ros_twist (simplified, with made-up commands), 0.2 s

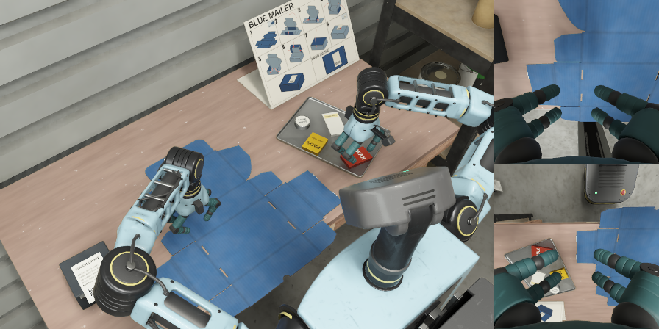R 364 -301 223, 0 0 -100, 0 100 0, 44, tips 19 -30 116, 19 30 117, -19 30 117, -19 -30 117. L 491 120 149, 0 0 -100, 0 -100 0, 42, tips 19 29 115, 19 -29 116, -19 -29 116, -19 29 116. Base. Camera -116 428 1193, 50 -39 -78, -62 -79 0

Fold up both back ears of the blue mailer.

right_twist: {linear: {x: 0.000, y: 0.000, z: 0.000}, angular: {x: 0.00, y: 0.00, z: 0.00}}
right_gripper: {position: 0.027}
right_thumb: {thumb_x: 0.000, thumb_y: 0.015, thumb_z: -0.012}
right_index: {index_x: 0.000, index_y: -0.015, index_z: -0.019}
right_middle: {middle_x: 0.000, middle_y: -0.015, middle_z: -0.019}
right_ring: {ring_x: 0.000, ring_y: 0.015, ring_z: -0.019}
left_twist: {linear: {x: 0.000, y: 0.000, z: 0.000}, angular: {x: 0.00, y: 0.00, z: 0.00}}
left_gripper: {position: 0.029}
left_thumb: {thumb_x: 0.000, thumb_y: -0.014, thumb_z: -0.017}
left_index: {index_x: 0.000, index_y: 0.015, index_z: -0.019}
left_middle: {middle_x: 0.000, middle_y: 0.015, middle_z: -0.019}
left_ring: {ring_x: 0.000, ring_y: -0.015, ring_z: -0.019}
cmd_vel: {linear: {x: 0.000, y: 0.000}, angular: {z: 0.00}}
